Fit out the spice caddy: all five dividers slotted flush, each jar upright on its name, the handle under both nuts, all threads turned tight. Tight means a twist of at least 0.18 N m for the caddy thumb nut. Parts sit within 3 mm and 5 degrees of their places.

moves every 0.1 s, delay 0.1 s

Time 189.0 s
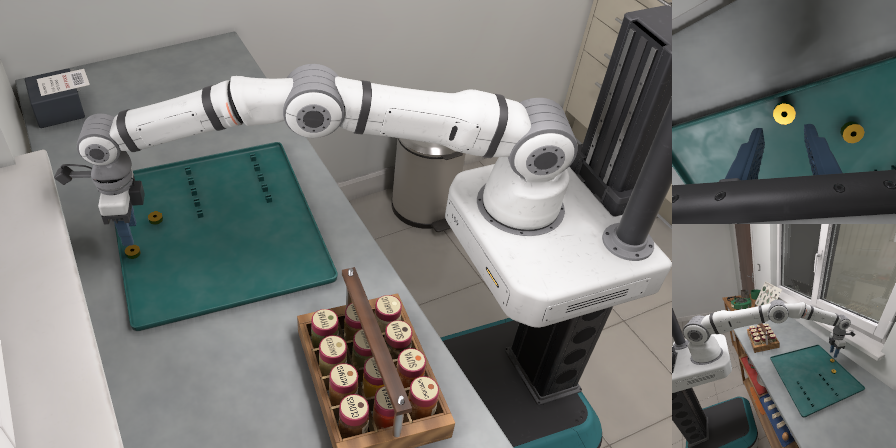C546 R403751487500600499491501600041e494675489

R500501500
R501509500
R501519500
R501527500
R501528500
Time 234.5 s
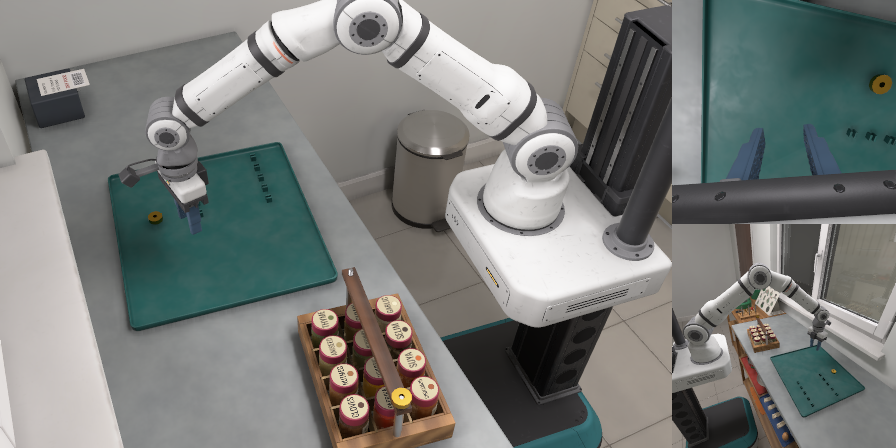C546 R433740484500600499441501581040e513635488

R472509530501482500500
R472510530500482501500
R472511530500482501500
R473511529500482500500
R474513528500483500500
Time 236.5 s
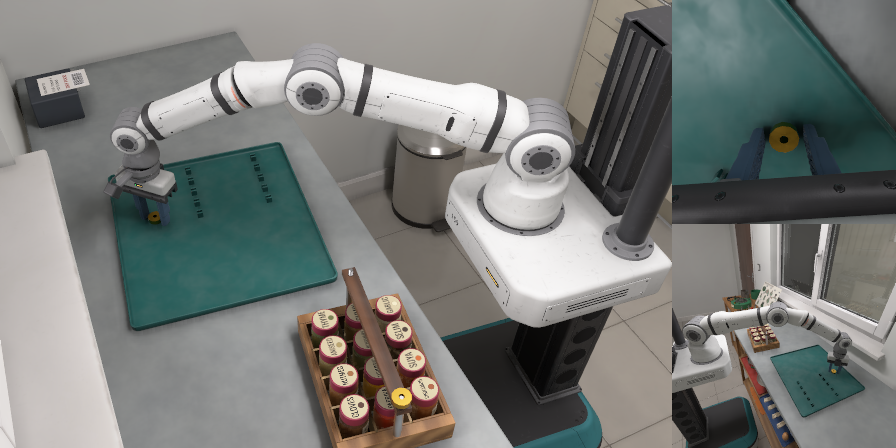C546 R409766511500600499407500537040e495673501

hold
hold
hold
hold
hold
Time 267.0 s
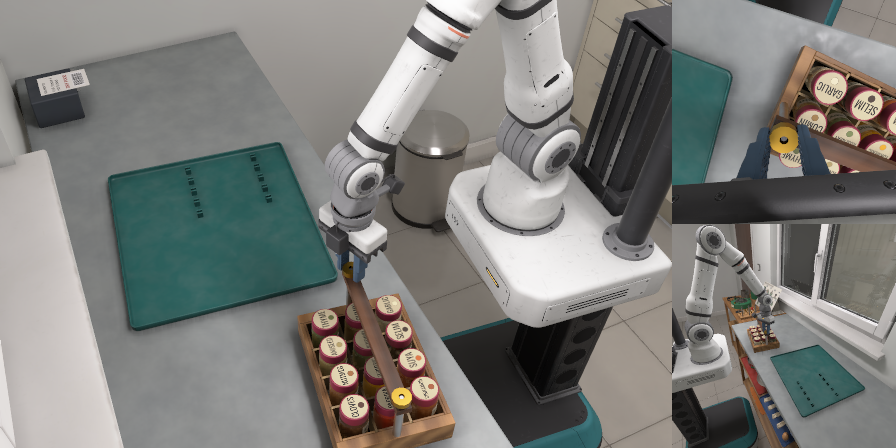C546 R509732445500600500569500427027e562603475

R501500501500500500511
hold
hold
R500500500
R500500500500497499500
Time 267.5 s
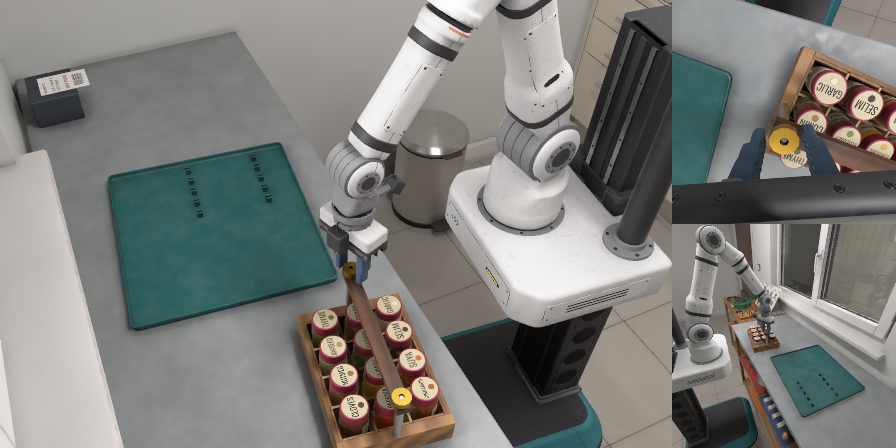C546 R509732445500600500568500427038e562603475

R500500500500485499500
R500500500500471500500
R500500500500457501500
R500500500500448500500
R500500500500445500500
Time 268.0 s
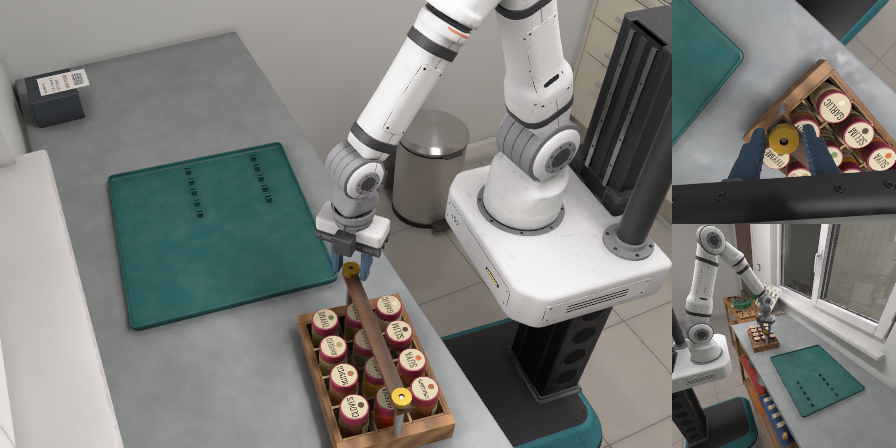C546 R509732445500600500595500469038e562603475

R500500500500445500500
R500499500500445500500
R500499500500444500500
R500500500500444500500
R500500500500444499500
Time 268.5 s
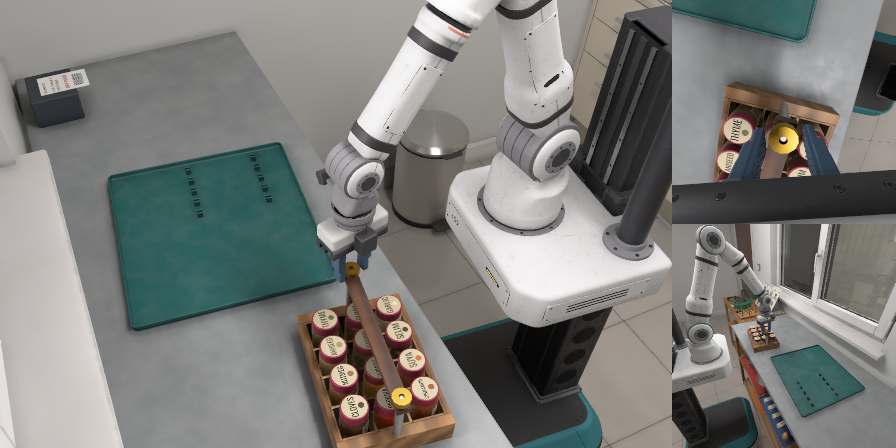C546 R509732445500600500567500574038e562603475

R500500500500444499500
R500500500500444500500
R500500500500445500500
R500500500500445500500
R500500500500444500500
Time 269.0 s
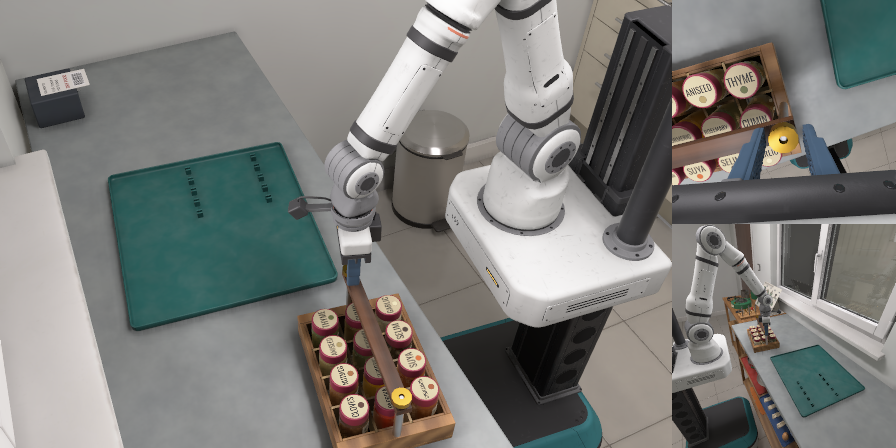C546 R509732445500600500480500598038e562603475

R500500500500444500500
R500499500500444500500
R500500500500444500500
R500500500500444500500
R500500500500445500500
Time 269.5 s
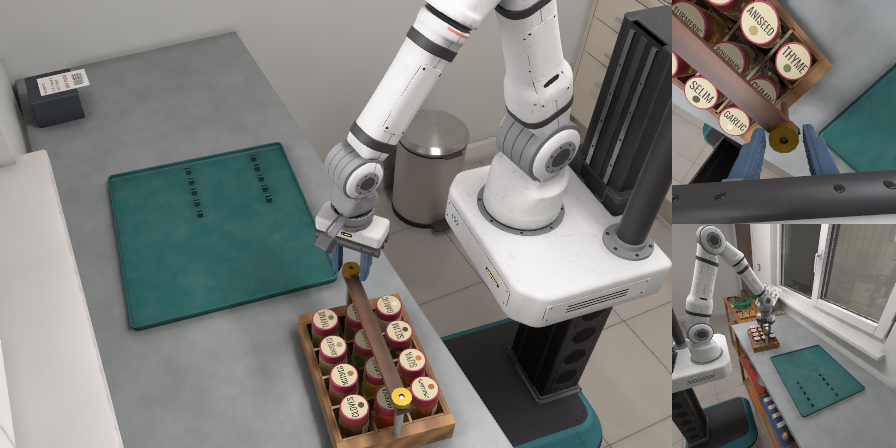C546 R509732445500600500405500532038e562603475

R500499500500445500500
R500500500500446500500
R500500500500452500500
R500500500500462500500
R500500500500479500500
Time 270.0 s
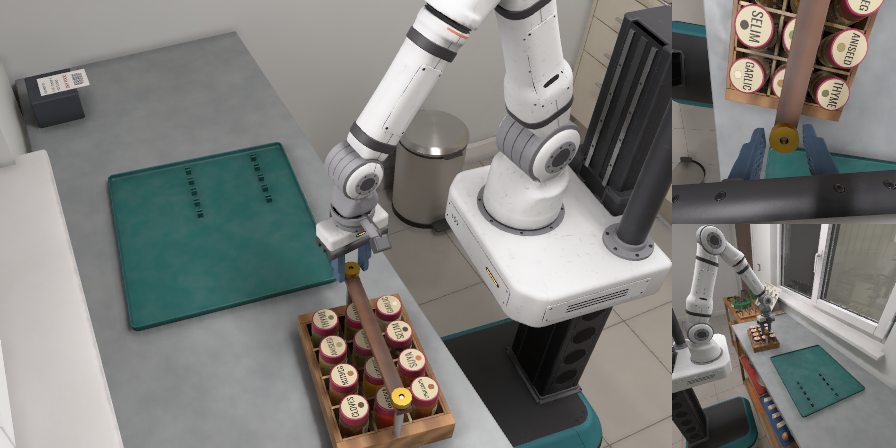C546 R509732445500600500423500436038e562603475

R500500501500493500500
hold
R500499500500500500480
hold
hold
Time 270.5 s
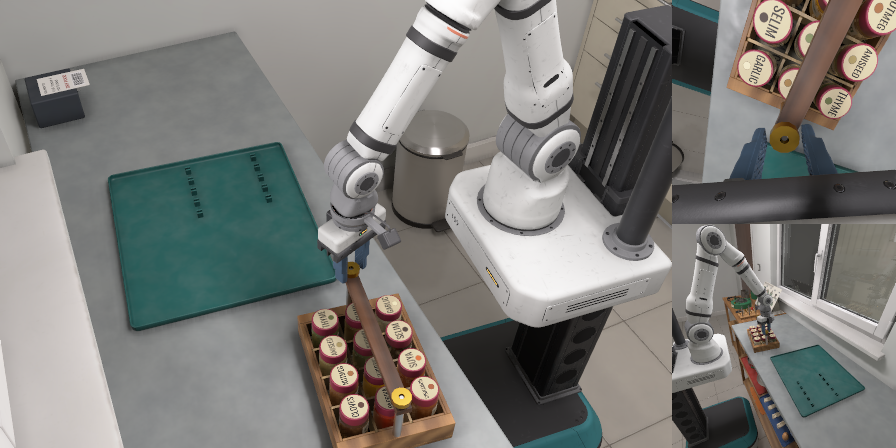C546 R509732445500600500427500431028e562603475

hold
R501500500500502500500
R501500500500512500500
R501500500500525500500
R501500500500538500500
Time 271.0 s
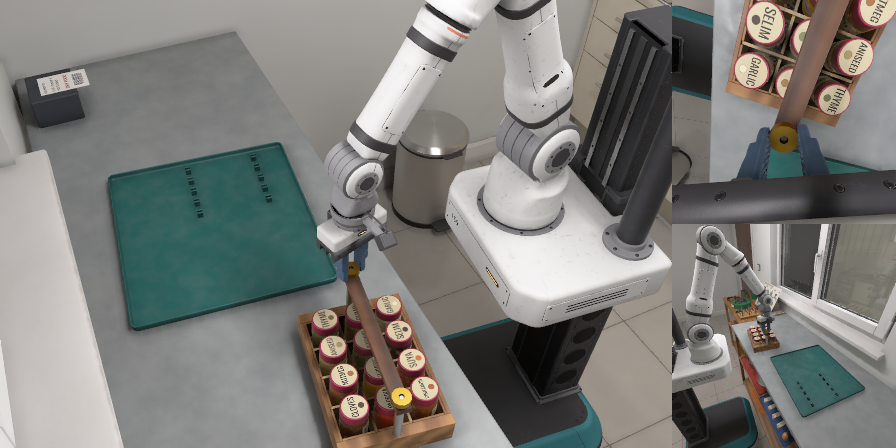C546 R509732445500600500419500441027e562603475

R501500500500548500500
R501500500500553500500
R501500500500553500500
R500500500500553500500
R500500500500553500500
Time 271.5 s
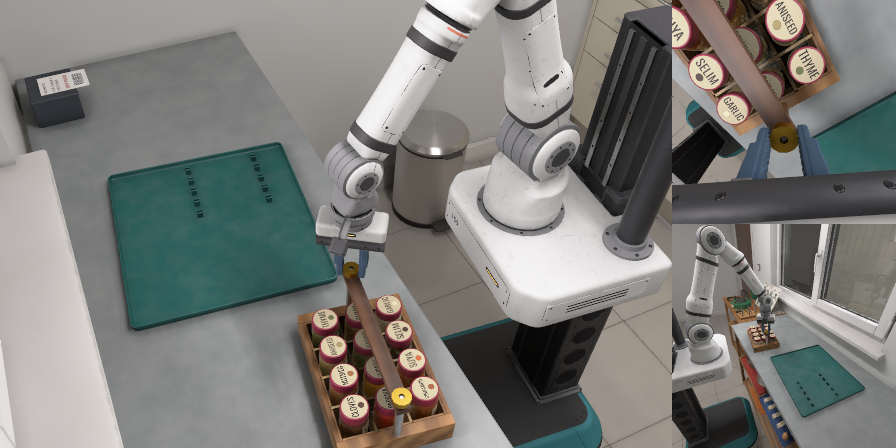C546 R509732445500600500407500537027e562603475

R500500500500553500500
R500500500500553500500
R500500500500552500500
R500500500500552500500
R500500501500553500500
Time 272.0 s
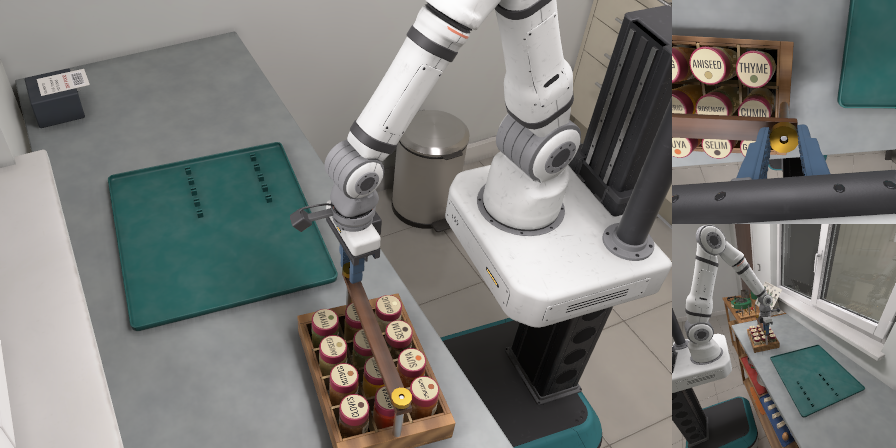C546 R509732445500600499479501598027e562603475

R500500501500553500500
R500500501500553500500
R500500501500553500500
R500500501500553500500
R500500501500553500500
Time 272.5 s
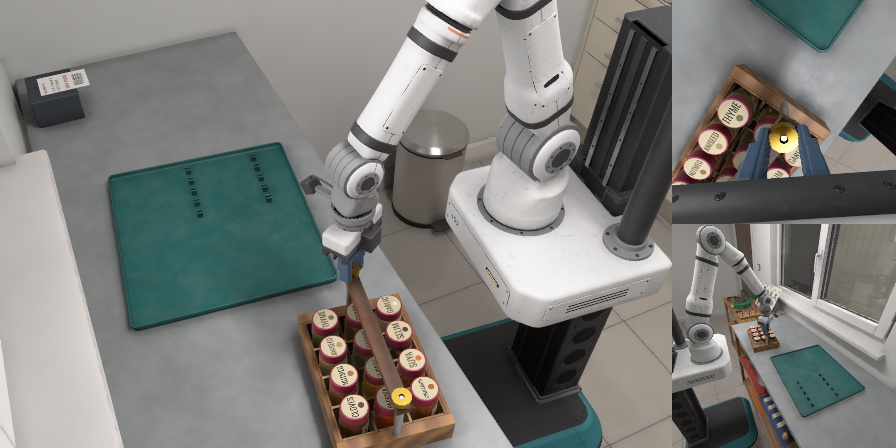C546 R509732445500600499563501577027e562603475

R500500501500553500500
R500500501500551500500
R500500501500543500500
R500500501500534500500
R500500501500528499500
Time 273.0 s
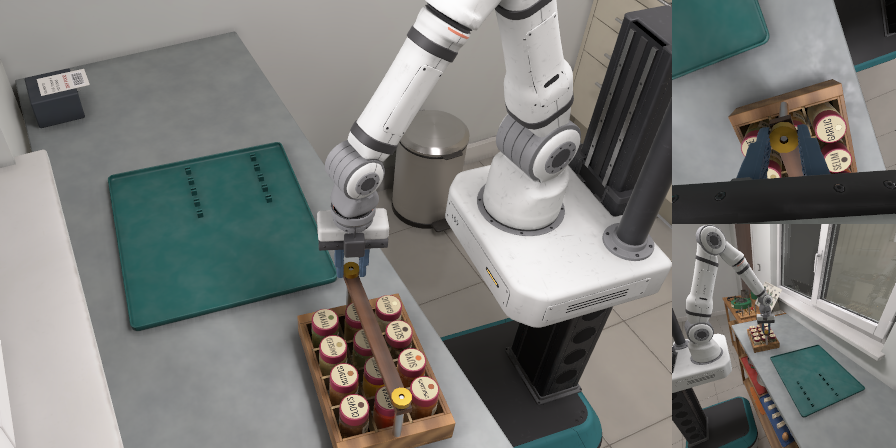C546 R509732445500600499600500500027e562603475

R500500501500526499500
R501500501500525500500
R501500501500523500500
R501500501500520500500
R501500501500516500500
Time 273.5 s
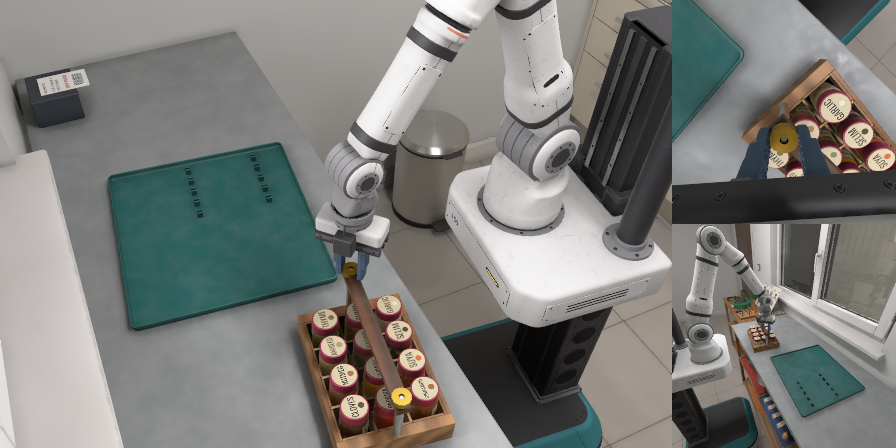C546 R509732445500600499591500458028e562603475

R500500500500510500500
hold
hold
R500500500500501500512
hold
hold
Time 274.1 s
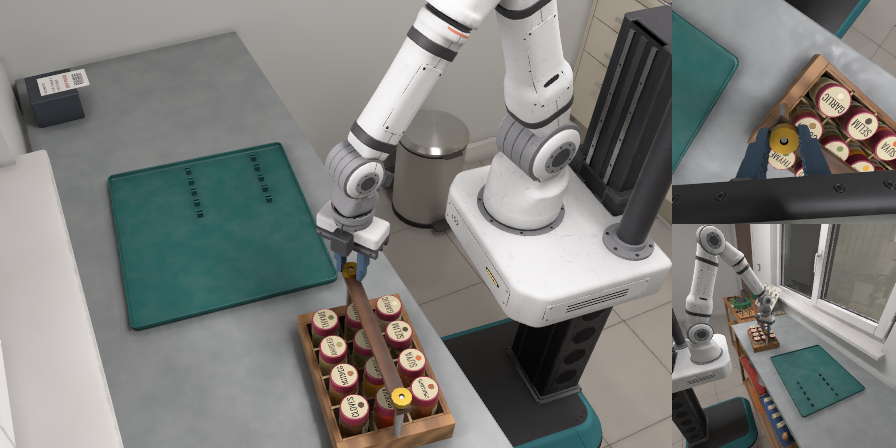C546 R509732445500600499586500448028e562603475

hold
hold
R500500500
R500498500
R500487500
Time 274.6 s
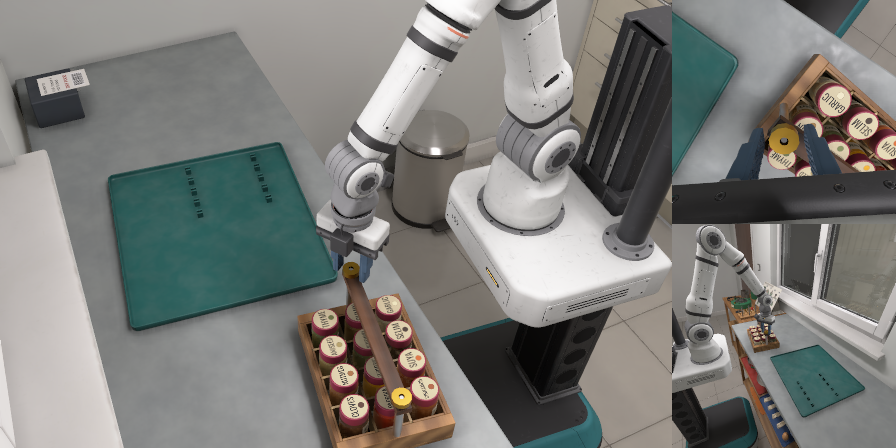C546 R509732445500600499585500448040e562603475

R500473500500499500500
R500460500500494500500
R500455500500488500540
R499461500500484500540
R500472500501482500540
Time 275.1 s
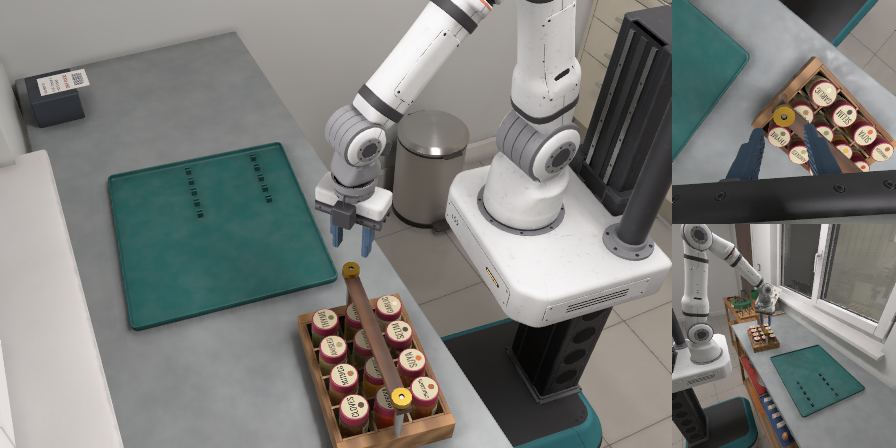C546 R509713445500600499592500462050e574598482

R499481500501481499540
R500486500500481499500
R500490500500482500500
R500494500500483500500
R500496500500486500500
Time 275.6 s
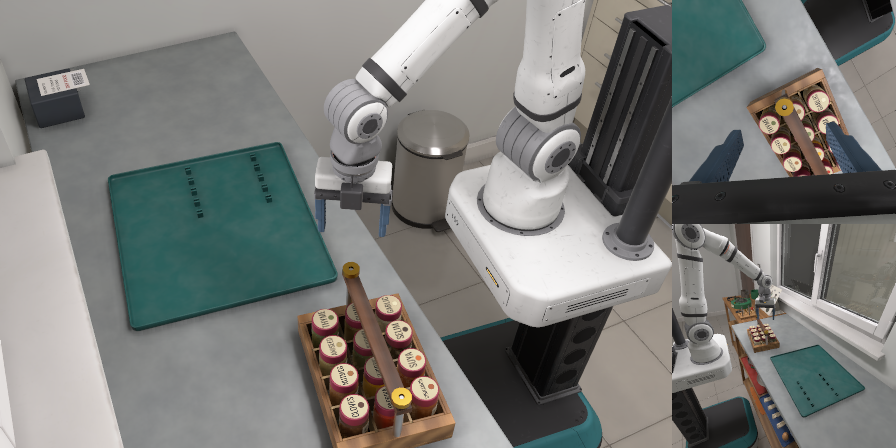C546 R509706445500600500600500492090e578598484

R500498500500489500500
R500499500500494500500
hold
hold
R500500500500500500500
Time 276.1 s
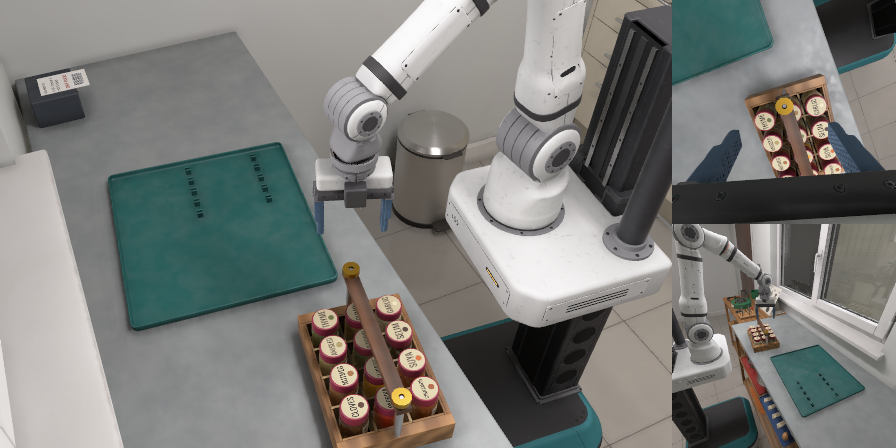C546 R509705445500600500600500506090e578598484

hold
hold
hold
hold
hold
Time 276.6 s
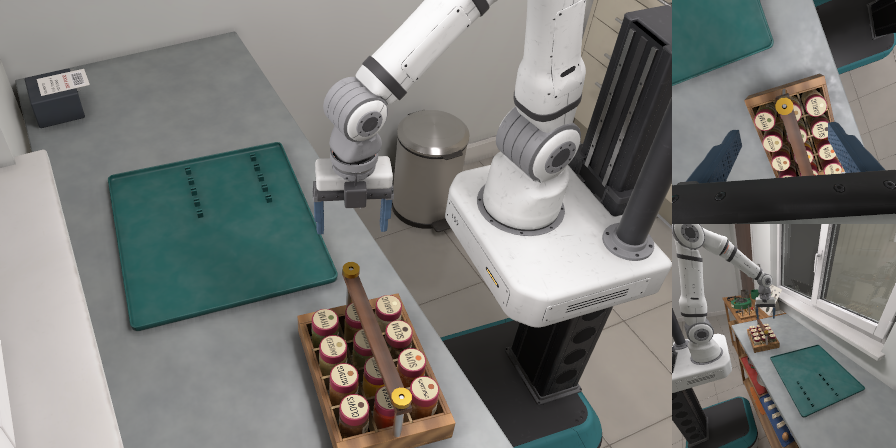C546 R509705445500600500600500506090e578598484

hold
hold
hold
hold
hold
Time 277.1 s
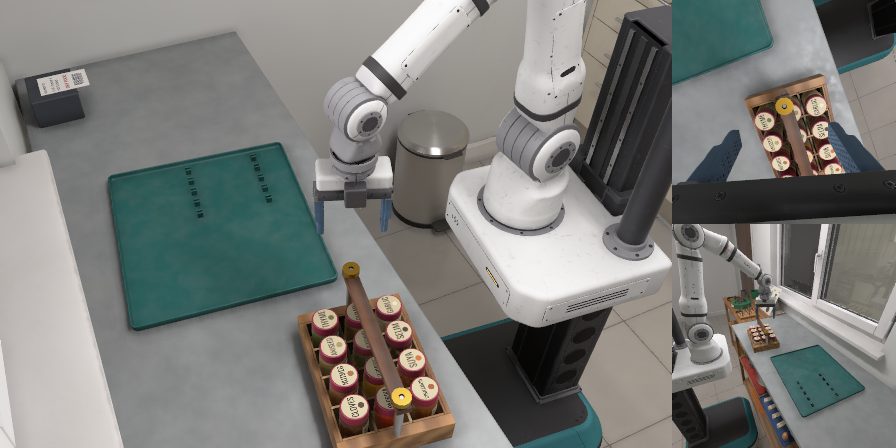C546 R509705445500600500600500506090e578598484

done
